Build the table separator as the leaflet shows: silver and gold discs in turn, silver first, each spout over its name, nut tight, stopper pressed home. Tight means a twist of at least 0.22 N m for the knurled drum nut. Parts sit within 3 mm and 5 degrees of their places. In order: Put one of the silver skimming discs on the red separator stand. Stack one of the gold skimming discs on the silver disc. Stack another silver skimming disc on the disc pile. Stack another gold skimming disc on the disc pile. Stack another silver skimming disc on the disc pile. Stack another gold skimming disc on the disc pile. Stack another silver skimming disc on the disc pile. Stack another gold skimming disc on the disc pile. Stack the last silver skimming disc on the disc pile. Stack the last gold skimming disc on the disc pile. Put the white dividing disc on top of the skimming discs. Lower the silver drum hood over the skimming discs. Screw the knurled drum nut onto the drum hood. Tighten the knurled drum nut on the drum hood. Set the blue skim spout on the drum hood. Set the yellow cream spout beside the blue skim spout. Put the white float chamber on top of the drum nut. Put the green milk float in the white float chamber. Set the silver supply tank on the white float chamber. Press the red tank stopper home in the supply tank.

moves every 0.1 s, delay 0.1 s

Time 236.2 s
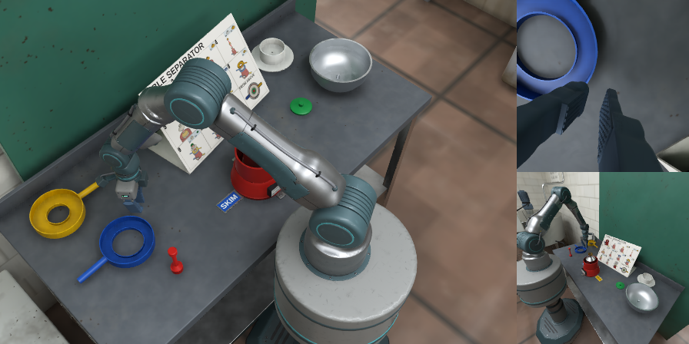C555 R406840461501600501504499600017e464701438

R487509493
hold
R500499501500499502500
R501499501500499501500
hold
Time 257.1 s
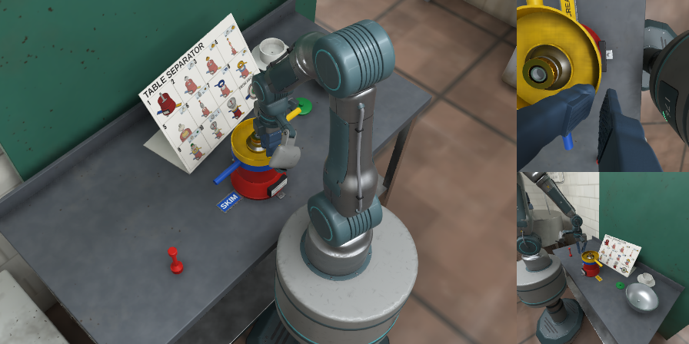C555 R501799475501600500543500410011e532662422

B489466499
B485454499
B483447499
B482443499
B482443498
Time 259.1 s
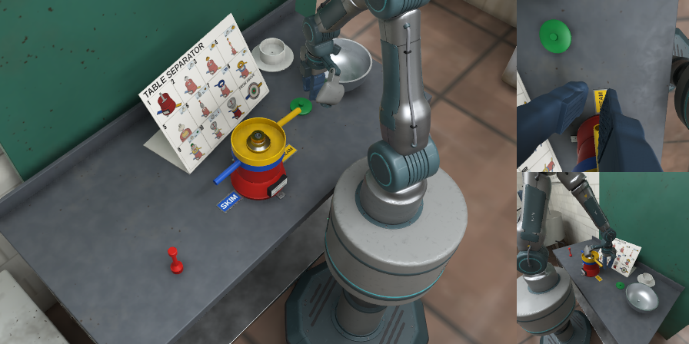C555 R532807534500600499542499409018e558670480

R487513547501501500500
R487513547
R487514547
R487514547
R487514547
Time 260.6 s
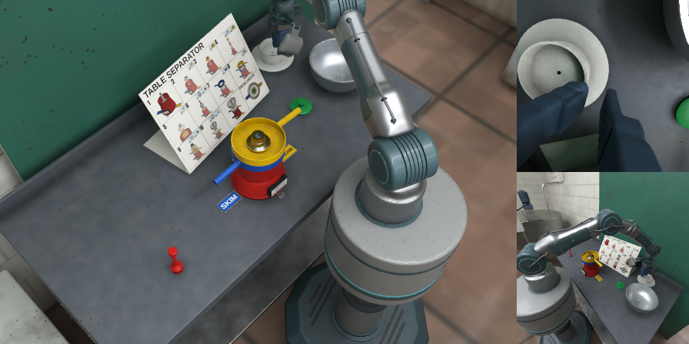C555 R512835609501600499539499408018e541725531

hold
hold
hold
R498509497
R497520496501501501500
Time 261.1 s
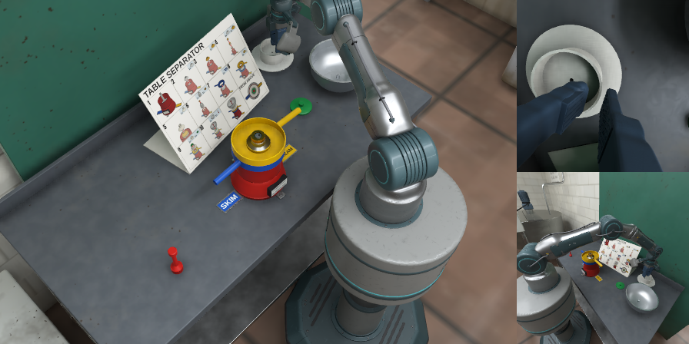C555 R511837613500600500539500408018e541729533

R498525497
R499522499
R499516500
R500510500
R500503499
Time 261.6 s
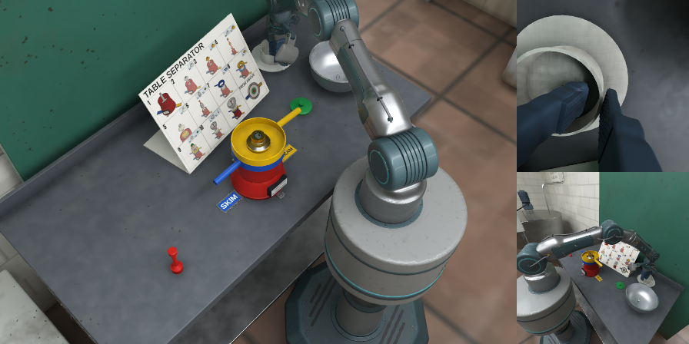C555 R509849612500600500539501408018e539736535

hold
hold
R501498499500500500482
hold
hold
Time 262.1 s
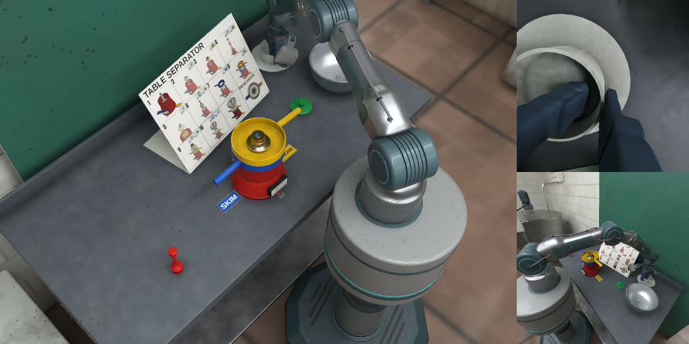C555 R509850613500600500539501408017e539737535

hold
hold
hold
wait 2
R501487498
R502476496
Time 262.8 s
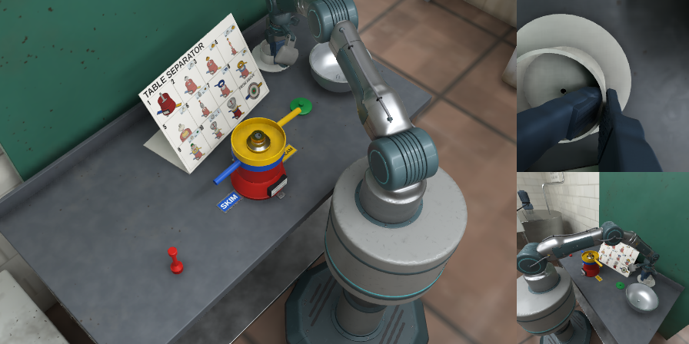C555 R509850613500600500539500408003e539738535

R508465487
R515461477
R517458469
R515460465
R512462461499499499500
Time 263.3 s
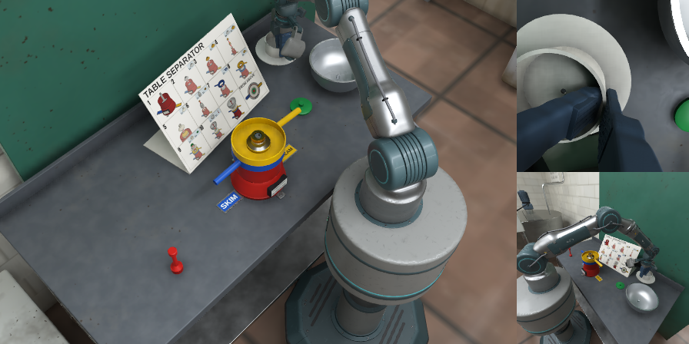C555 R514833604499600501539502408003e543717528

R509464459
R506467456
R503469454
R500471452
R498473451
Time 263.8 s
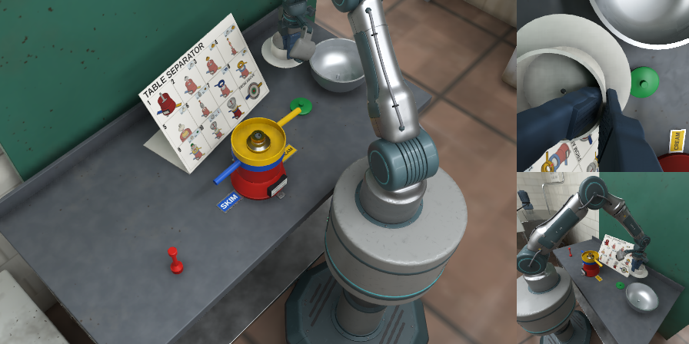C555 R519815582500600501540501408003e547693511

R496476450
R493479450
R491481449
R489482448
R488484448
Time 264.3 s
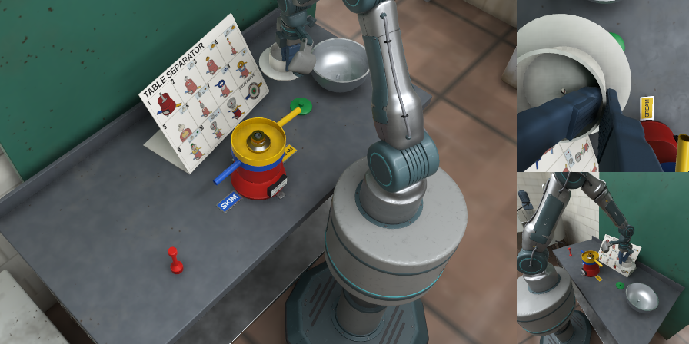C555 R516804556500600501540501408003e550677492

R487485448
R486486448
R486487448
R486488448
R486488447
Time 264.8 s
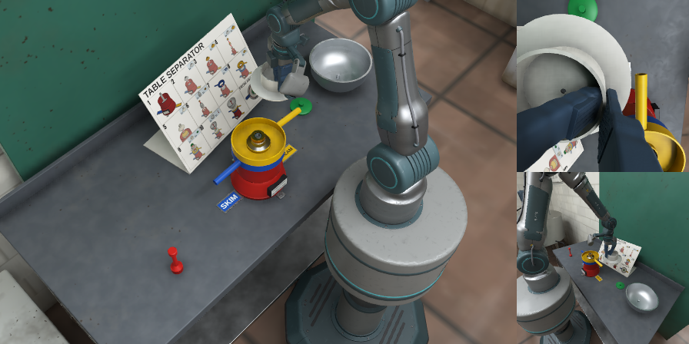C555 R509797529500600501539501408003e552668473

R485489447
R486489447
R486491447
R486494447
R487503451
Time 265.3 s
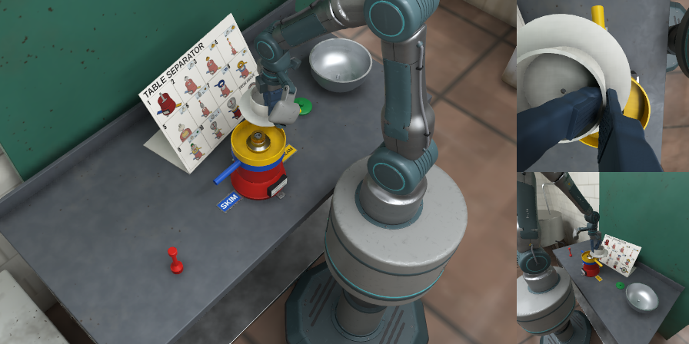C555 R502792502501600502539501408003e558664457

R490511458
R494519473
R497522487
R499515496
hold
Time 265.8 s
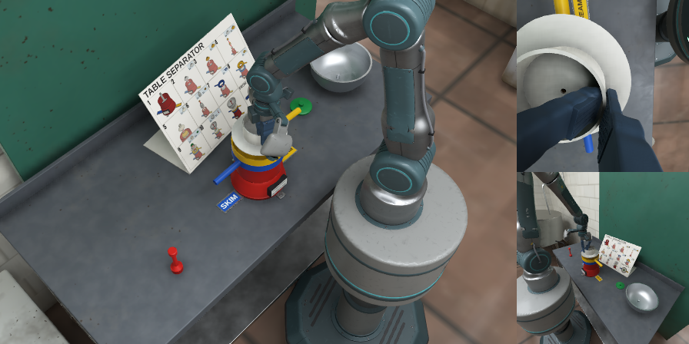C555 R498799484501600501540501408003e554664454

hold
hold
hold
hold
R500499500
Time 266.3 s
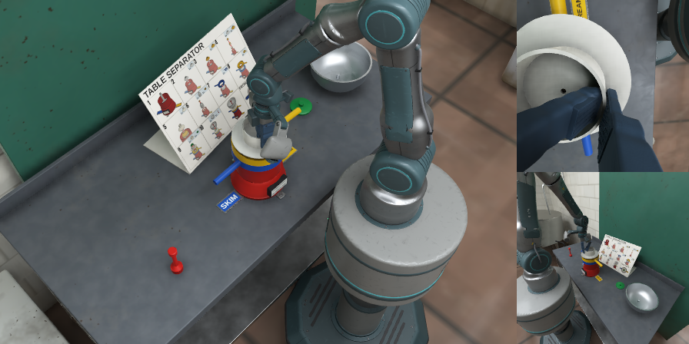C555 R498800484500600501540500408003e553664455

R500499501
hold
hold
hold
R501501501499500501500
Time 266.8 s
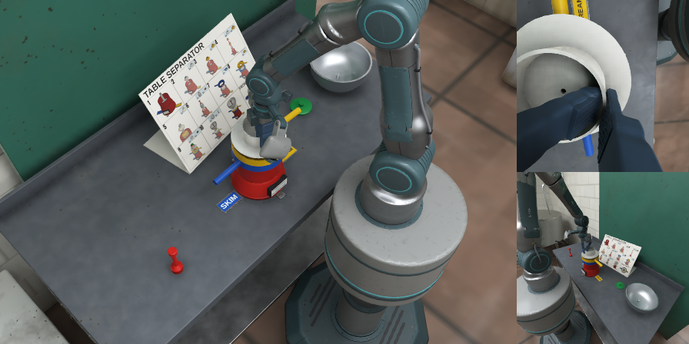C555 R497800484500600501540500408003e553665455

R501504502
R500507501
R500507499
R501504499
R501500499500500500510
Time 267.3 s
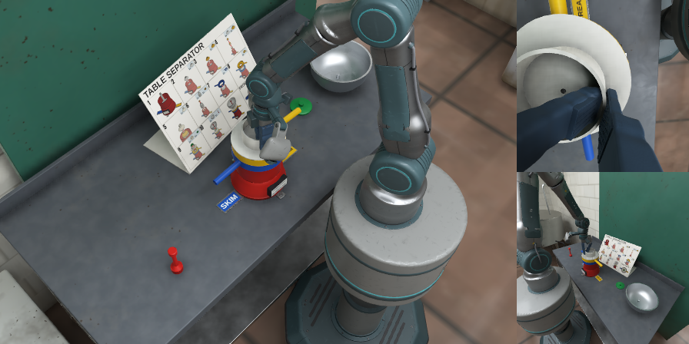C555 R497803484500600499540500408003e551665456

R500499500500500501506
hold
hold
hold
hold
R502486498
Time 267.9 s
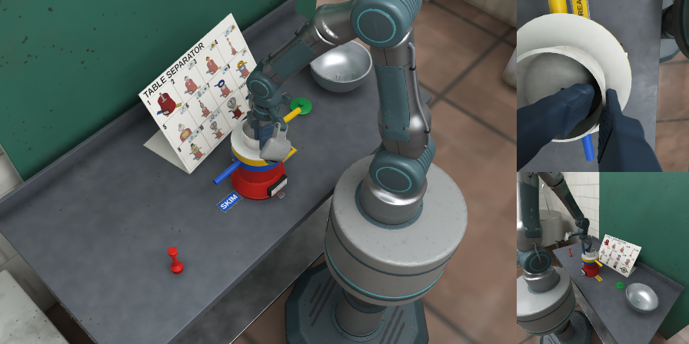C555 R497803484499600499540500408012e550665457

R503473498500500500509
R507464507
R511466520499499499500
R515480534498495498500
R518497544497491498500
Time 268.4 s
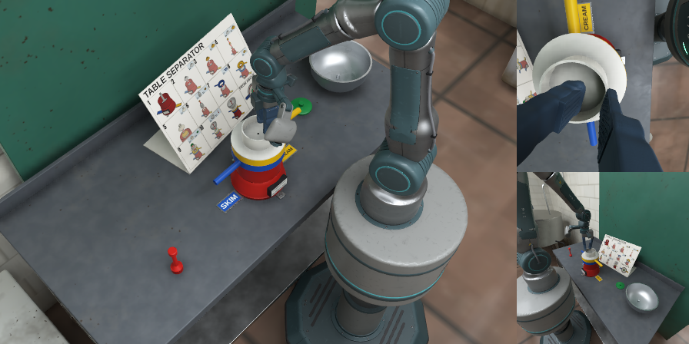C555 R500789490499600499541499409021e560663452

R520507550496488497500
R521510552496487496500
R522515550497488496500
R521521548497490497500
R520527545498491497500
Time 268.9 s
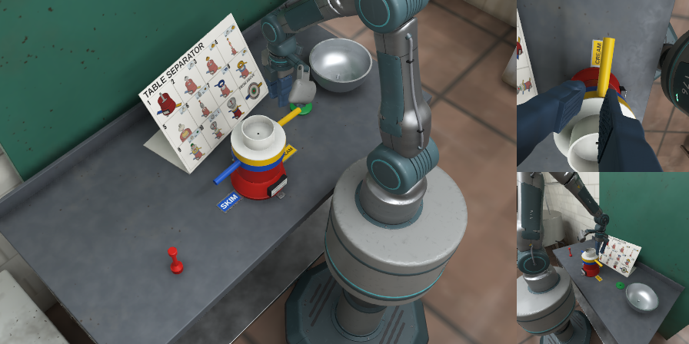C555 R510794516505599491559489420021e554666466

R520531544498491497500
R519534541499491497500
R518537539499491497500
R517539537499492497500
R517541535499492496500
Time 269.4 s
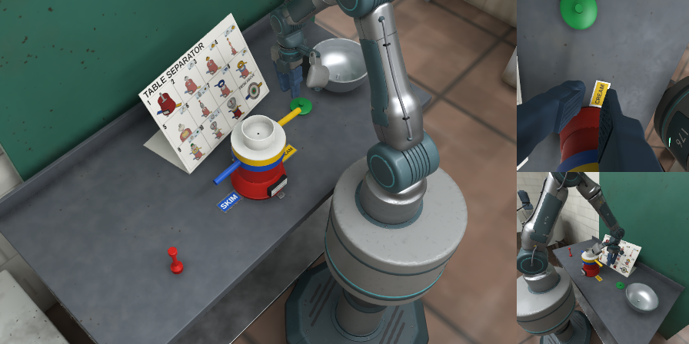C555 R520812539512598487571482431021e547677489

R516542534499492496500
R516542533499492497500
R516543532499492498500
R515542530500493498500
R512536525500494498500
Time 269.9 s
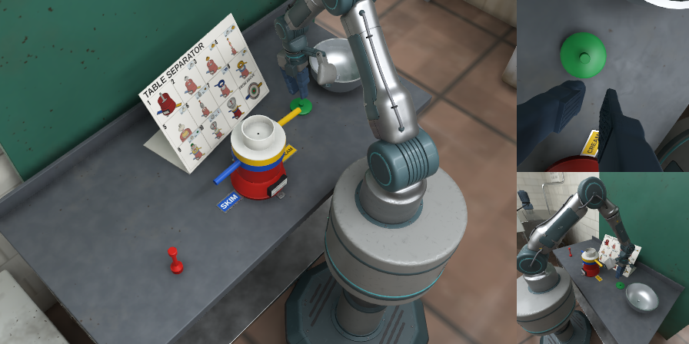C555 R529834557519597485579476443021e542695511

R508527518500496498500
R505515509501498499500
hold
hold
hold
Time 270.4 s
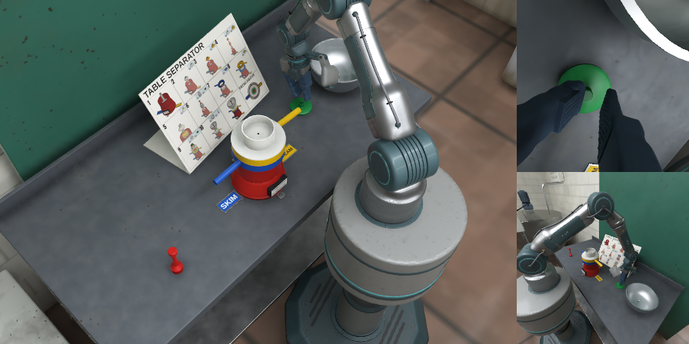C555 R532844564521597485581474447021e541706520

hold
hold
R500499498
hold
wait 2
R497509496
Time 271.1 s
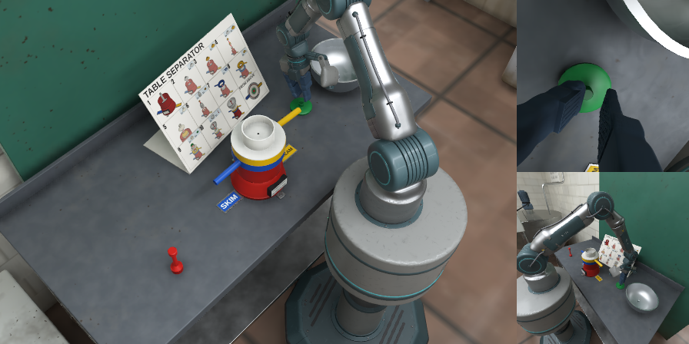C555 R532844564521597486581474447021e541706520

R495519494500499499500
R496520495
R499515497500500500500
R501507498
hold
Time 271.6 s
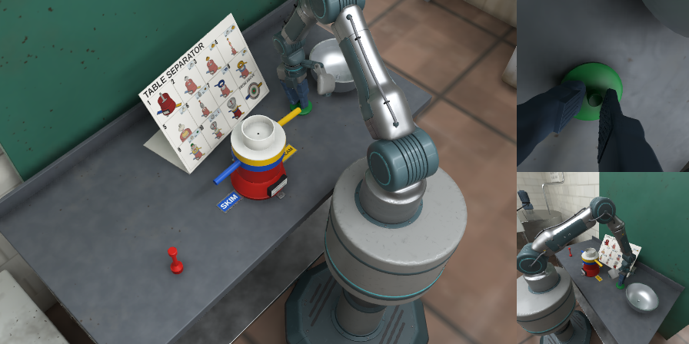C555 R530852562522596486581473448021e538711522

R501500498
R501500498500500500489
hold
hold
hold
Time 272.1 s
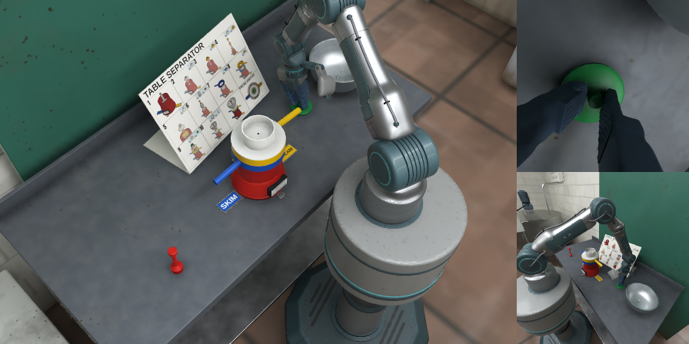C555 R530852562522597486581474447015e538711523

hold
hold
R501499498500500500494
hold
R501499499500500500504
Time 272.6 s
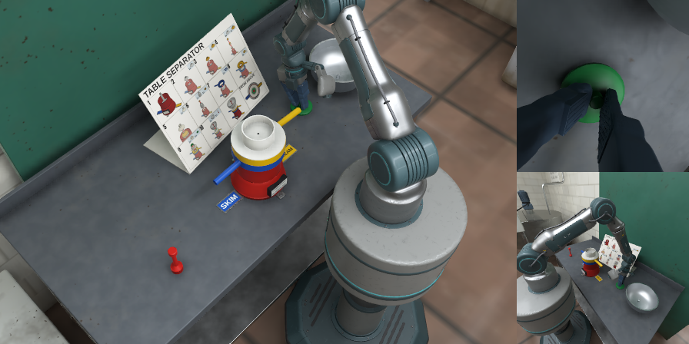C555 R530852562522596486581474447014e538711523

hold
hold
hold
hold
R500488497
R499475495
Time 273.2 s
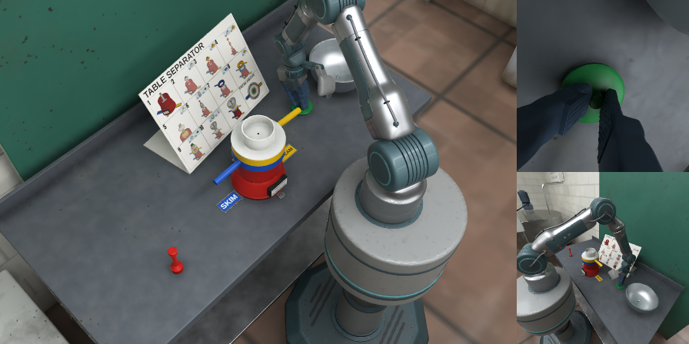C555 R530852562522596485581473447014e538711523

R495463488
R491456481
R488452476500500500500
R487452475
R487453474
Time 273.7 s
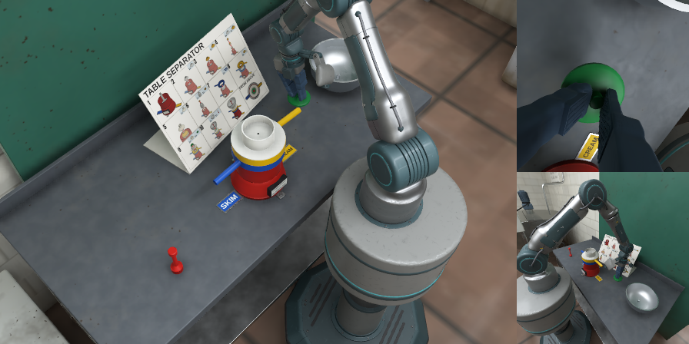C555 R526831554522597487581474447014e540696511

R487453473
R487454471
R486455470
R485457469
R484458467
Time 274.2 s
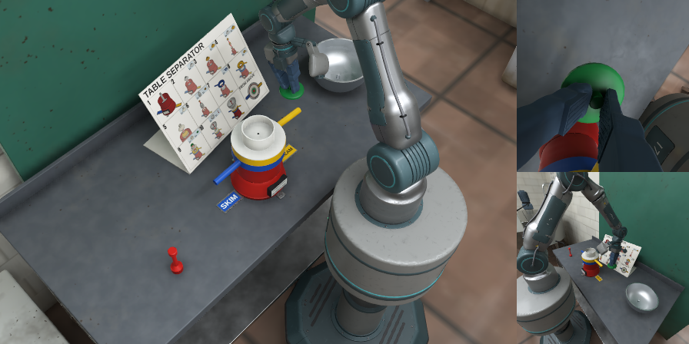C555 R519807539522597487581475447014e543680493

R482461464
R481464462
R479471458
R477478455
R476487452
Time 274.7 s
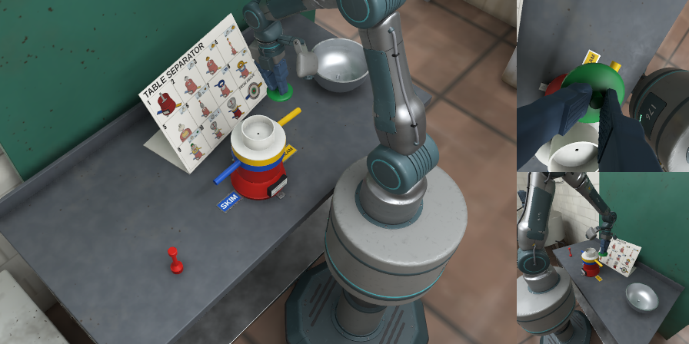C555 R508789519522597487581474447014e547671474

R476493451
R476497451
R478500454499500501500
R484510468
R492518484
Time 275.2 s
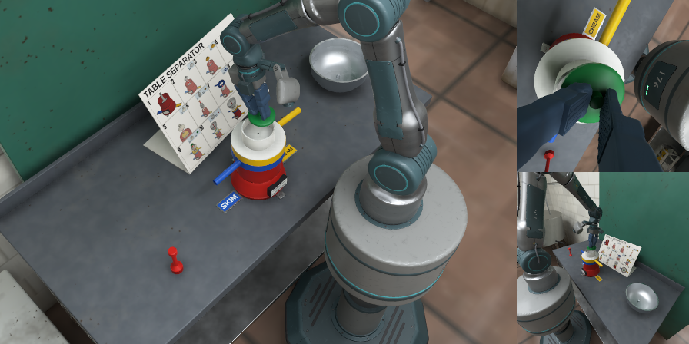C555 R496787495522597487581474447014e546668463

R497514495
hold
hold
hold
hold
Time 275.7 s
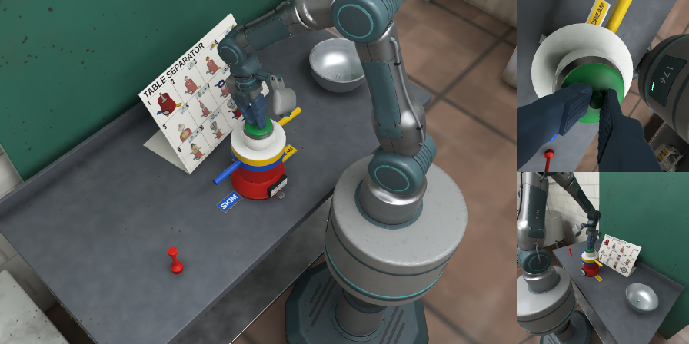C555 R495791493522597486581474447014e543669463

hold
hold
hold
R501499500
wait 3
R502503499
R502508498499500500500
R501512498
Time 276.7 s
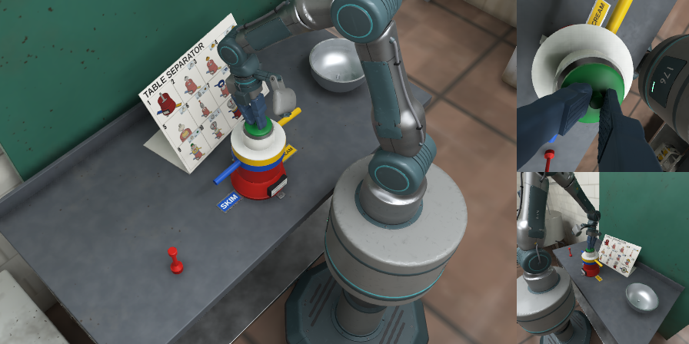C555 R495792493522597486581474447014e543669463

R500514499
R501513499
R501509499
R501504500
R501501500500500500510
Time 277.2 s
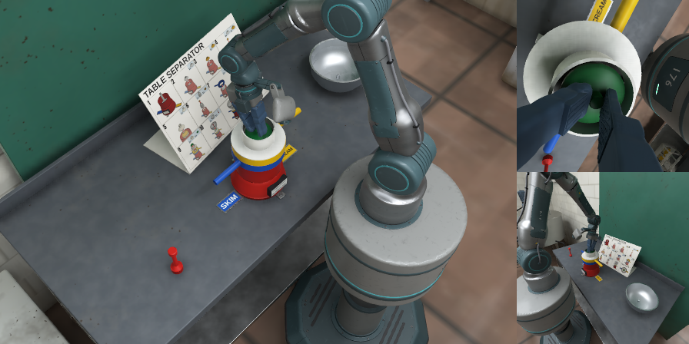C555 R495799493522596485581474448014e539671466

R501500500
hold
hold
R501500500500500500503
hold
hold
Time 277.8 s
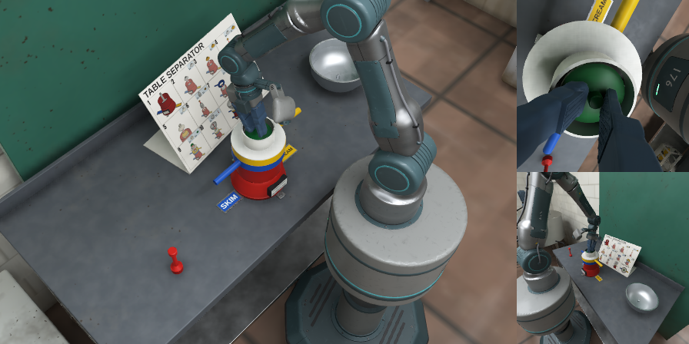C555 R495799493522596485581473448017e538671466

hold
hold
R501488500
R502476502501500501507
R512472511501501501500
R524478522501501502500
